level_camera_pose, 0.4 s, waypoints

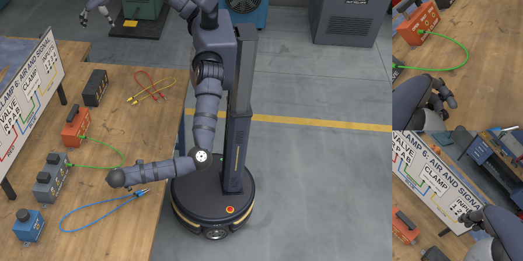R -403 838 1424, 0 100 0, -100 0 -8, 96, tips 15 -12 123, 21 106 124, 4 106 125, -13 107 122, -28 104 102. L -289 1302 957, 22 97 10, 57 -5 -82, 15, tips 17 -26 106, 18 -68 108, 6 -43 74, -10 -40 66, -21 -39 60. Base. Camera 1366, 0 72 70, 100 0 0
R399709606500600500400500492096t500500500i500500500m500500500r500500500l500500500 L428826489522597510557495418015t500500500i500500500m500500500r500500500l500500500 B500500500

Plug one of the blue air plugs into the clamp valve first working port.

R399710606 L431830486521597510543500410016m500500499r500499499 B500500499
